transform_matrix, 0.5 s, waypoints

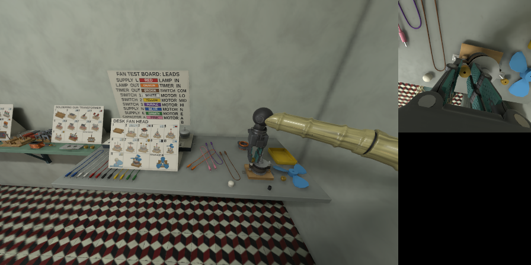R 721 -287 112, 0 0 -100, -13 -99 0, 23. Base. Camera 142 0 557, 89 1 -46, 1 -100 0
matrix: 0.991 -0.130 0.001 0.721 -0.130 -0.991 0.003 -0.287 0.001 -0.003 -1.000 0.112; gripper: 0.023
base: 0.000 0.000 0.000

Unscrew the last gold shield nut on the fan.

matrix: 0.619 0.786 -0.002 0.721 0.786 -0.619 0.003 -0.287 0.001 -0.004 -1.000 0.112; gripper: 0.019
